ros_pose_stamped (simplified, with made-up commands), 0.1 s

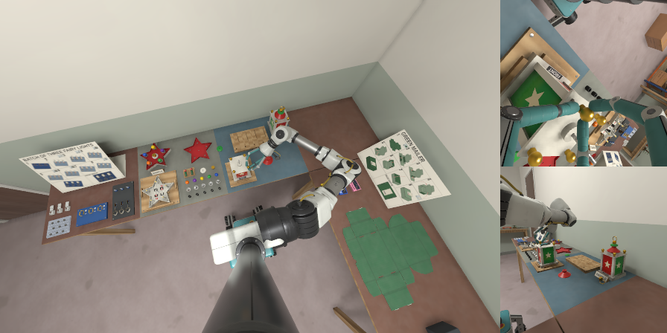R 391 -117 186, -18 68 -71, -18 68 71, 15, tips 0 -13 199, 14 6 199, -13 6 199. Base. Camera 37 -26 1142, 35 -10 -93, -28 -96 0
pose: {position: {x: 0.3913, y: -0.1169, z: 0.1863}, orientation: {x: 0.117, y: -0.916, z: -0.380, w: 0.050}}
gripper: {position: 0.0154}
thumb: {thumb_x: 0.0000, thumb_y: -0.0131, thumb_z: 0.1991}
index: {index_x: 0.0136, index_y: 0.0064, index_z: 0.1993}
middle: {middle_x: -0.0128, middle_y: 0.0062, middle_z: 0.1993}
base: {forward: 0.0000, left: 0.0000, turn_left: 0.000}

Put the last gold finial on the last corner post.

pose: {position: {x: 0.3931, y: -0.1155, z: 0.1809}, orientation: {x: 0.116, y: -0.919, z: -0.374, w: 0.053}}
gripper: {position: 0.0003}
thumb: {thumb_x: 0.0000, thumb_y: -0.0114, thumb_z: 0.1981}
index: {index_x: 0.0046, index_y: 0.0052, index_z: 0.1963}
middle: {middle_x: -0.0050, middle_y: 0.0044, middle_z: 0.1974}
